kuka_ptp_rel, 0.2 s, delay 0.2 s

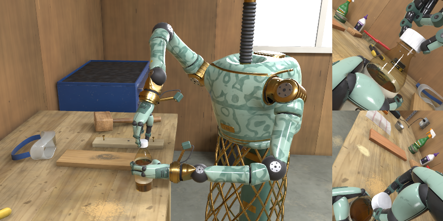R joints 140 12 36 104 -83 -28 66, 449 -54 161, 0 0 -100, 96 29 0, 13, tips 13 22 104, 13 58 105, 5 36 55. L joints 31 16 123 82 -19 0 -40, 452 -87 77, 7 -100 -6, -100 -7 -2, 13, tips 16 -23 101, 17 -53 101, 3 -44 101. Torso joints 730. Camera 1002 691 581, -62 -71 -33, -76 65 0

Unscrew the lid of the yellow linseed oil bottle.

R: PTP_REL {A1 -11.64, A2 6.16, A3 13.70, A4 -8.91, A5 12.53, A6 -10.04, A7 -36.10}
R: GRIP(0.0)
R: SET_thumb({thumb_x 0.1, thumb_y 3.5, thumb_z -1.0})
R: SET_index({index_x -0.4, index_y -3.1, index_z -1.0})
L: GRIP(0.0)
